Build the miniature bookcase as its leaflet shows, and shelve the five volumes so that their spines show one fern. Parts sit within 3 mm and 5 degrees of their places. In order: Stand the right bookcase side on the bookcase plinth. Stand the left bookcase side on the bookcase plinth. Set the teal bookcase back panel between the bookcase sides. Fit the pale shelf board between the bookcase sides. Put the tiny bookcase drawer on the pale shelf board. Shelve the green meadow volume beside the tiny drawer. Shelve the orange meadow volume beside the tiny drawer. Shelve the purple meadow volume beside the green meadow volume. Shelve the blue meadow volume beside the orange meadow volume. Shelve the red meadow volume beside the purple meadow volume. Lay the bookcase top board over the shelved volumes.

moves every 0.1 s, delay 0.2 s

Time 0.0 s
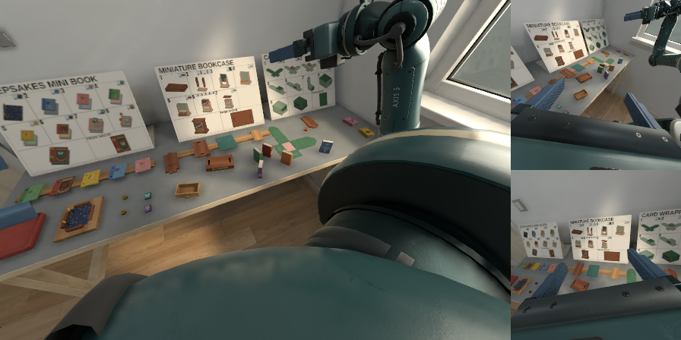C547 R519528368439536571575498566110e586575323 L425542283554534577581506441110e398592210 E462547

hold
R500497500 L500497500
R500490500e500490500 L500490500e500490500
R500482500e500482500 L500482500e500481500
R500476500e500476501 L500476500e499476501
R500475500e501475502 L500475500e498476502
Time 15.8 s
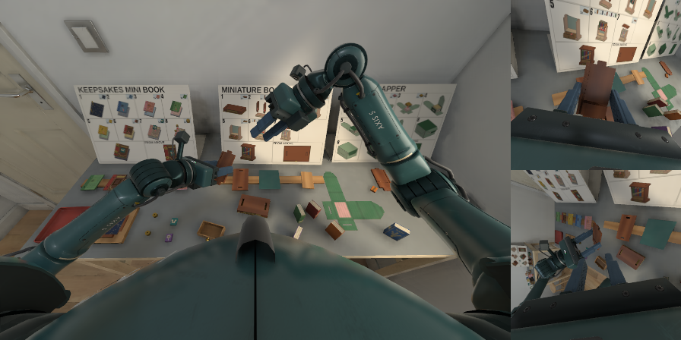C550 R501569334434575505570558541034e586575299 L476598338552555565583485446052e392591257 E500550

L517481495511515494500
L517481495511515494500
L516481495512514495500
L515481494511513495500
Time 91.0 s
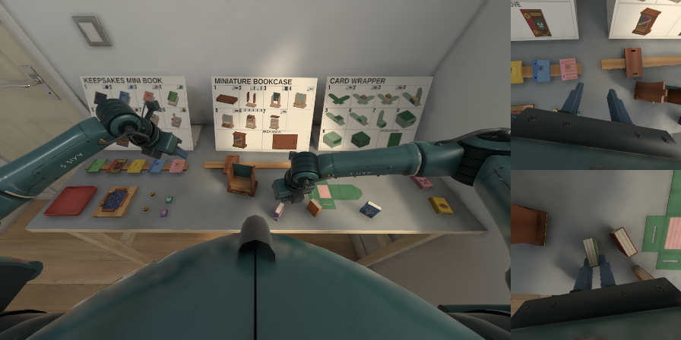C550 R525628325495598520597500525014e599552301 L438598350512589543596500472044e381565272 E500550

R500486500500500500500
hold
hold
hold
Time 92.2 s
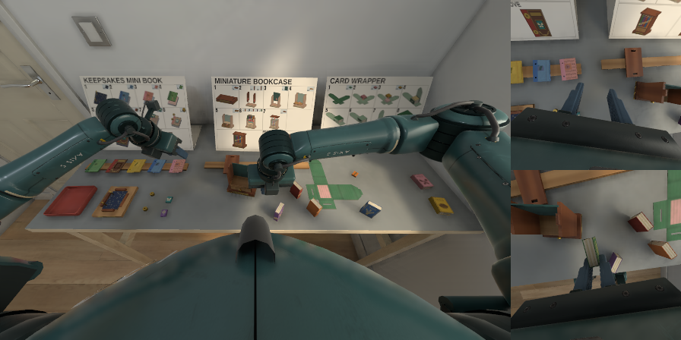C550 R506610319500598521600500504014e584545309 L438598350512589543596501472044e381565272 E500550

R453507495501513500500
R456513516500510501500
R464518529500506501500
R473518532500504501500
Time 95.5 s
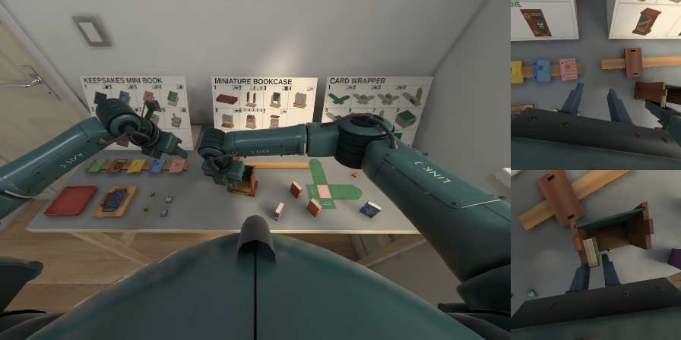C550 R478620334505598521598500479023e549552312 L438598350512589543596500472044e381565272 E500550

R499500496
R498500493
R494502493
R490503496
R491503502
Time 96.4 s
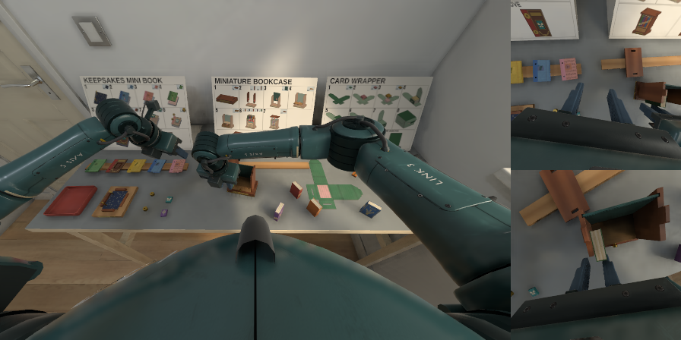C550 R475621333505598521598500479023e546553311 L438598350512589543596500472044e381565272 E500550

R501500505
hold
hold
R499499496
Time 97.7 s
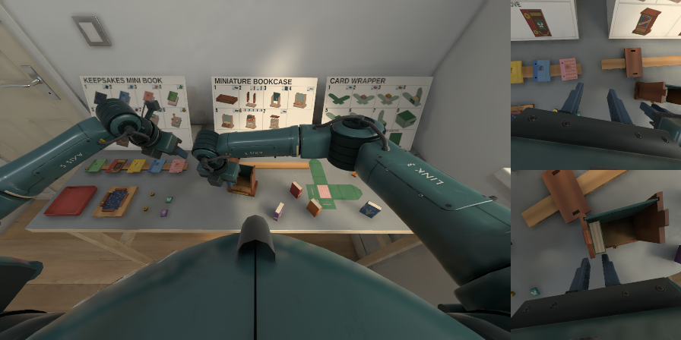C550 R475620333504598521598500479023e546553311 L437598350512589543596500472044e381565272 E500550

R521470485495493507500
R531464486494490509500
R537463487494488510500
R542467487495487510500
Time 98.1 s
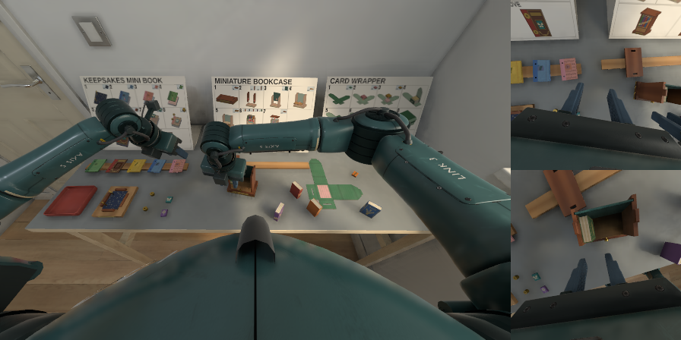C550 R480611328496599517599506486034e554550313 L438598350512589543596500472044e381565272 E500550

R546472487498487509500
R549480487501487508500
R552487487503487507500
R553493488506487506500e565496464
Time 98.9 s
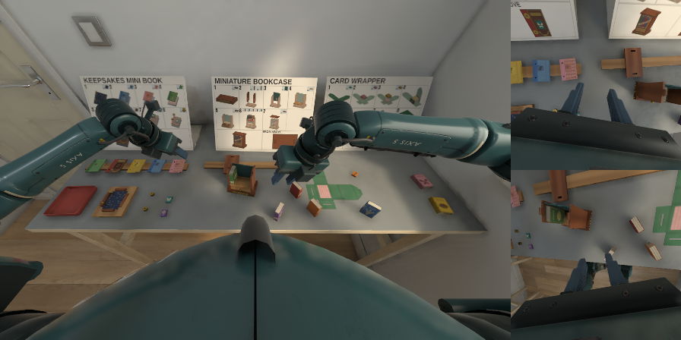C549 R520596318470594515594526524034e607545296 L437598350512589544596500472044e381565272 E500550

R545533492511488492500
R540537492511488490500
R538537493511489490500
R530529495508491492500
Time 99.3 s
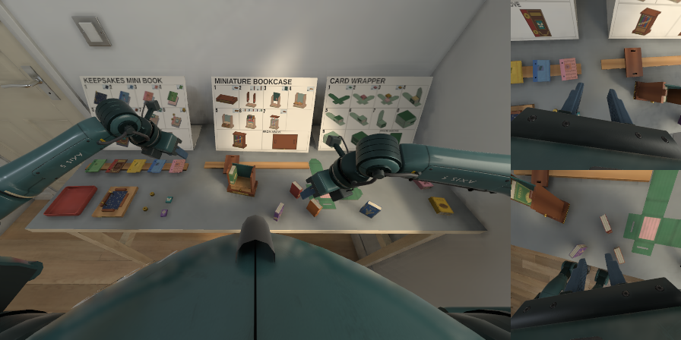C549 R540607314474593524589514544034e623547277 L437598350512589543596500472044e381565272 E500550

R520519496505494495500
R509509499503497497500
R503503499
R500500500
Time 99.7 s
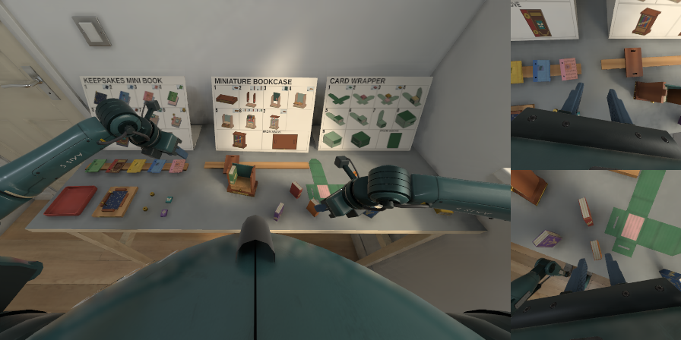C550 R550618312479593531584501555034e629549266 L437598350512589543596500472044e381565272 E500550

hold
hold
hold
R500500501
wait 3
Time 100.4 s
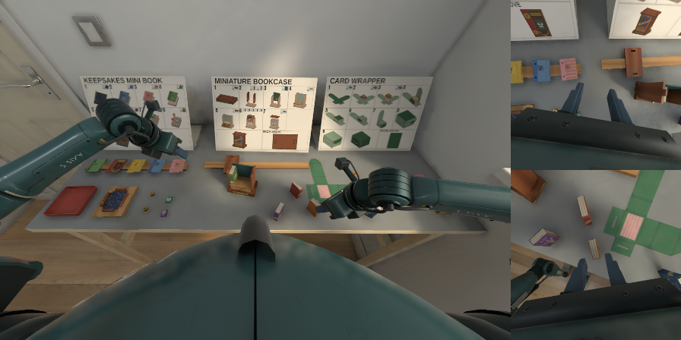C549 R551618312480593531584500555034e629549265 L437598350512589543596500472044e381565272 E500550

R500506500500499500500
R500512500
R500518500500499500500
R500520500e498504504
R500520500
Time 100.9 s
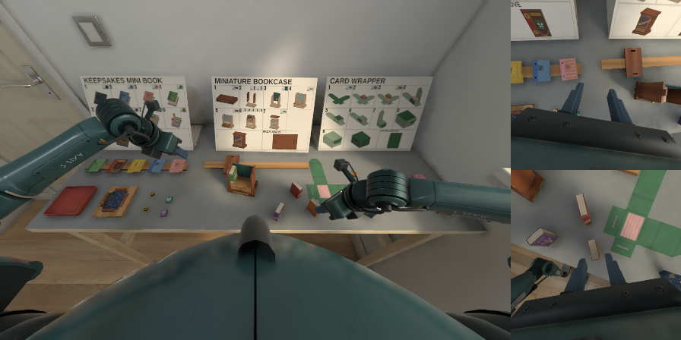C549 R551620312479593531583500555034e629550266 L438598350512589543596500472044e381565272 E500550

R500517500
R500513500
R500507500
R500503500
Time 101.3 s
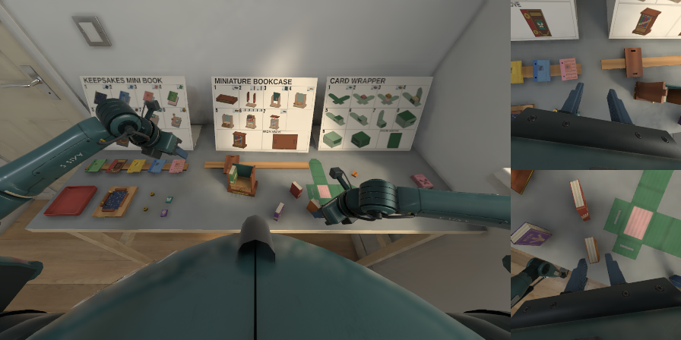C550 R551628312479593531583500556034e628552267 L438598350512589543596500472044e381565272 E500550

hold
hold
R500500500500500500476
hold
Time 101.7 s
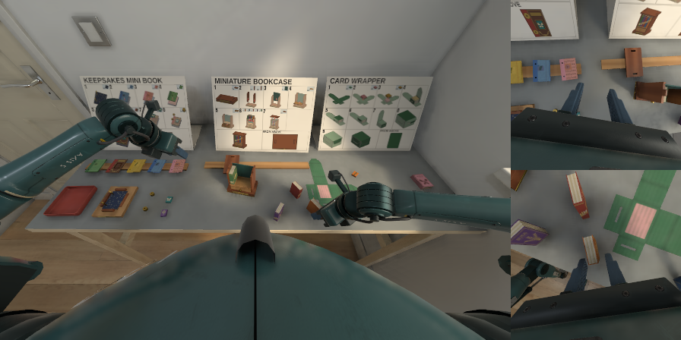C550 R550630312479593531583500556034e627553268 L438598350512589543596500472044e381565272 E500550

hold
hold
hold
hold
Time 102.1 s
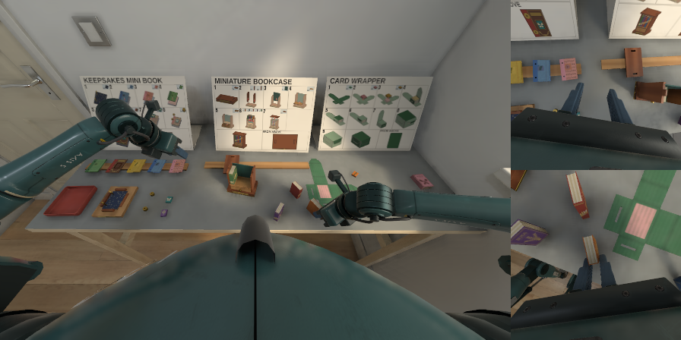C550 R550630312479593531583500556014e627553268 L437598350512589543596500472044e381565272 E500550

R500499500
R500492499500500500495
R500483500
R500474500
R500471500
R500480499
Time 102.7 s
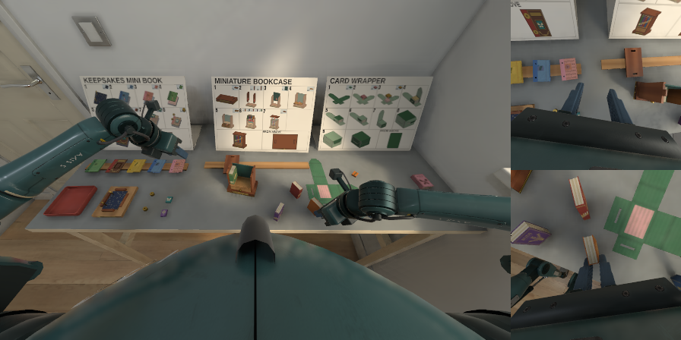C550 R551627312479593531583500556014e628552267 L437598350512589543596500472044e381565272 E500550

hold
hold
hold
R493495502500502500500
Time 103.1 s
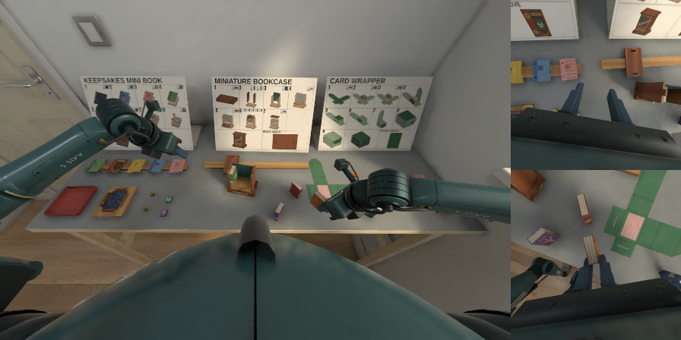C549 R551619312479593531583500556014e629549266 L438598350512589544596500472044e381565272 E500550

R484488503500506500500
R471481504500511500500e481505535
R460477505500515500500e472507548
R453478506500517500500e459508557
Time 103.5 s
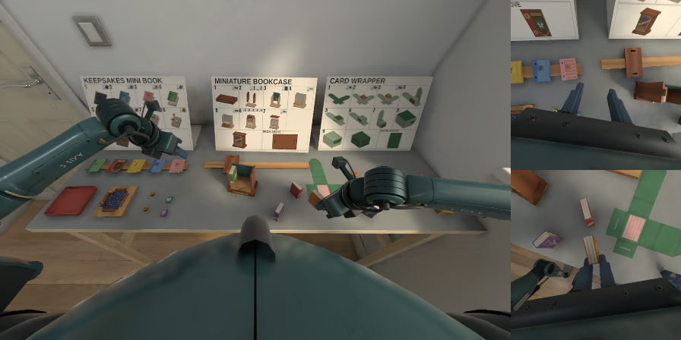C549 R548617313480593532585500553013e627550269 L437598350512589544596501472044e381565272 E500550

R451482507500518500500e450508557
R450488507500518500500
R450493506500519501500
R450499506500519501500
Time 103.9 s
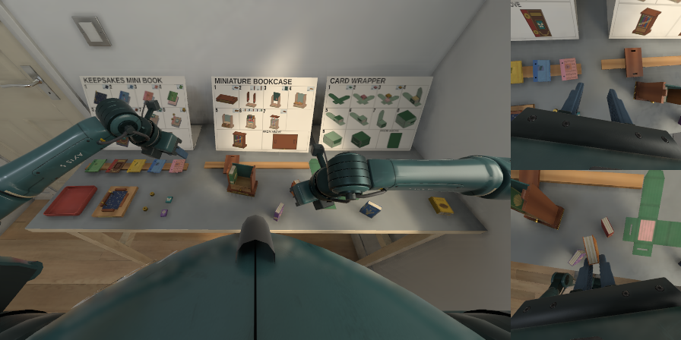C550 R530608315489593536595499532013e611553290 L438597350512589543596501472044e381565272 E500550

R451504506500518501500
R451511506500518500500
R453518506500518500500
R458523507500516500500
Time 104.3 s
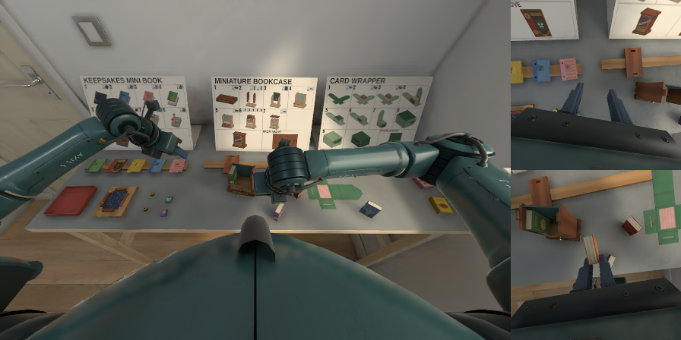C550 R509607318498593537600500505013e585558306 L437598350512589543596501472044e381565272 E500550

R467523509500512501500
R482518509501507501500
R495511508
R501505505
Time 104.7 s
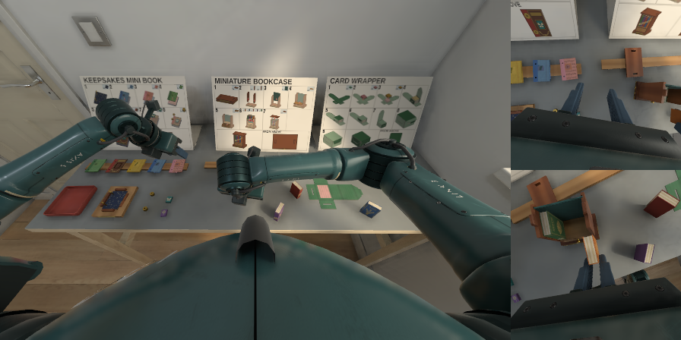C550 R492615320507593536598499482013e563565308 L438598350512589543596501472044e381565272 E500550

hold
hold
R500500500
hold
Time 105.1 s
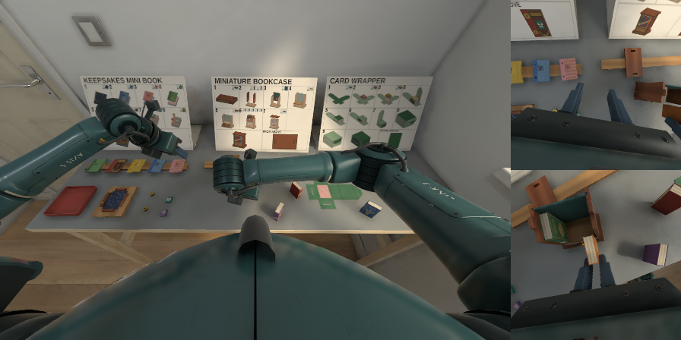C550 R490618323507593537598500480013e562567308 L438598350512589543596500472044e381565272 E500550

R500500502
R500500504
R500500506
R501499508
R502499510
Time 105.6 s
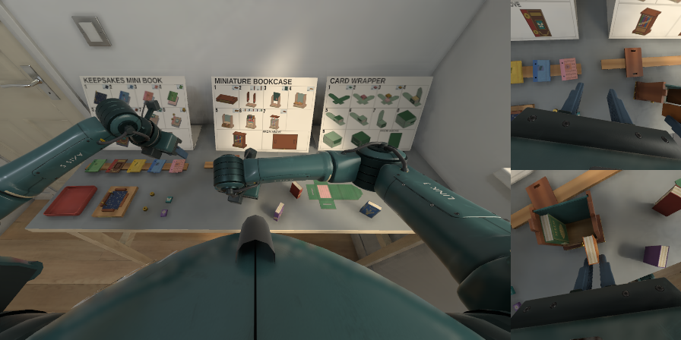C550 R490618324507593537598500480013e562566308 L437598350512589543596500472044e381565272 E500550

R503500511
R503501511
R504501510
R503500508
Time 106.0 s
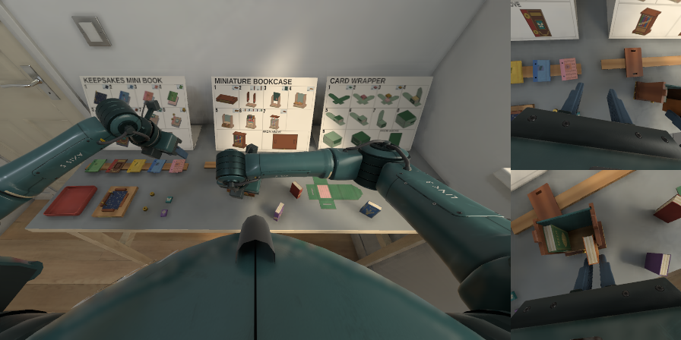C550 R491618328507593537598500480013e563566308 L437598350512589543596500472044e381565272 E500550

R502500506500501500500
R501500503
hold
hold
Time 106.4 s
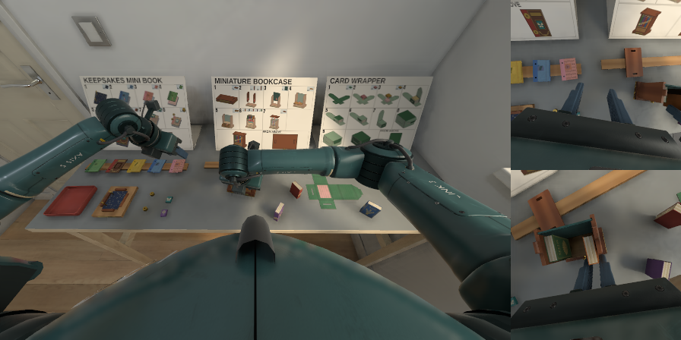C550 R492618331507593537598500479013e564565309 L437598350512589543596500472044e381565272 E500550

R501501500500499499500
R501502501
R501502501
R500502500
hold
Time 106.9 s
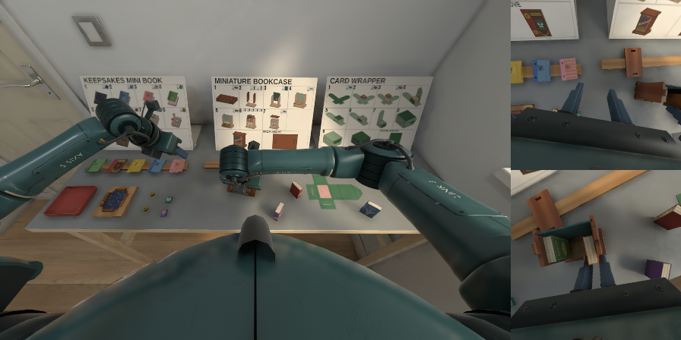C550 R493619331508593537598499480013e564565309 L437598350512589543596500472044e381565272 E500550

R500501500500500500514
R500501500500500500510
hold
R500500500
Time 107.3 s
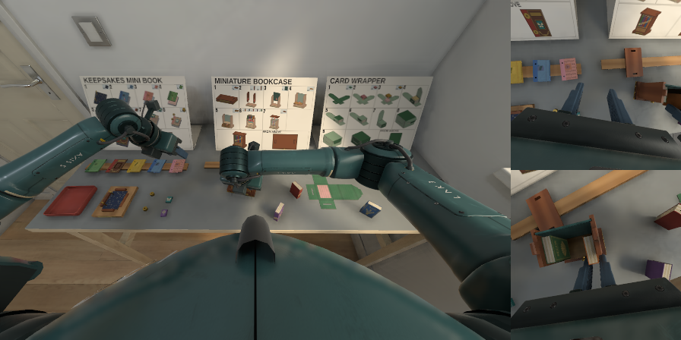C550 R493619331508593537598499480019e564565308 L438598350512589543596500472044e381565272 E500550

hold
R499500497
R499500493
R501501491
R505503491
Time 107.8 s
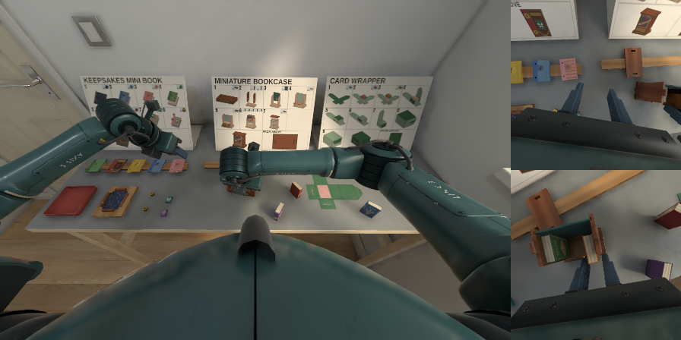C550 R492620330508593537598499480023e564565308 L437598350512589543596500472044e381565272 E500550

R508505495
R509505499
R506503504
R504501507e504496501
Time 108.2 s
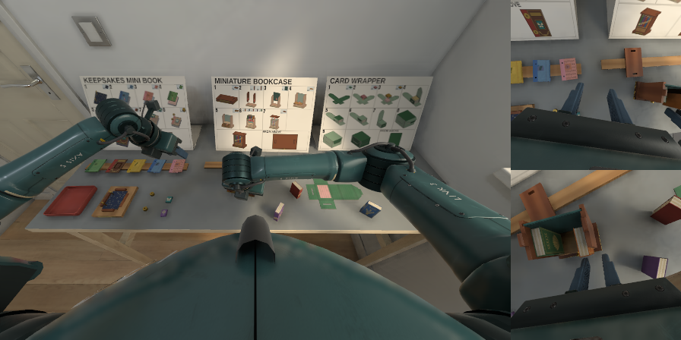C549 R495621327508593537598500480023e565566308 L437598350512589543596500472044e381565272 E500550

R502500508e502494502
R502500508
R501500506
R500499504
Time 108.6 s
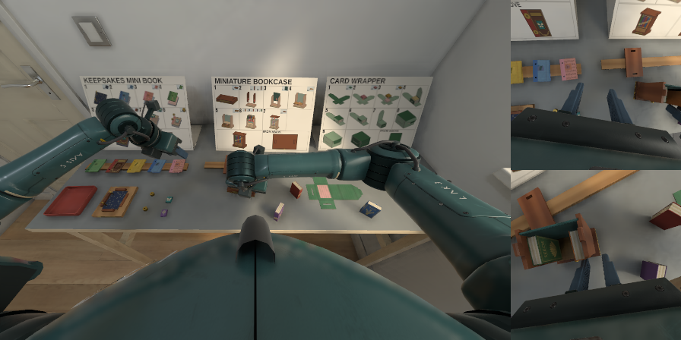C550 R496622330508593537598499480023e567565308 L437598350512589544596500472044e381565272 E500550

hold
hold
R499499496
R499498493
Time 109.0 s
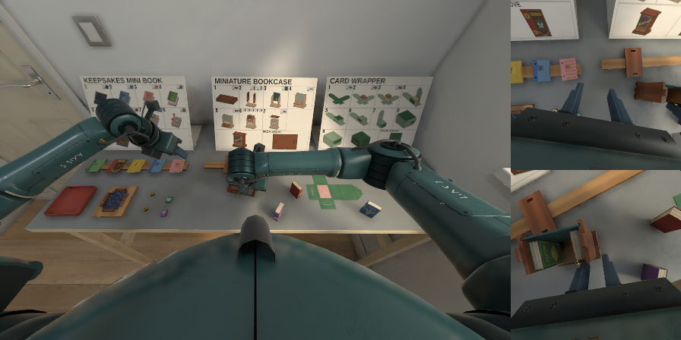C550 R496621332508593537598499480023e567565308 L437598350512589543596500472044e381565272 E500550

R499499494
hold
hold
R500500499
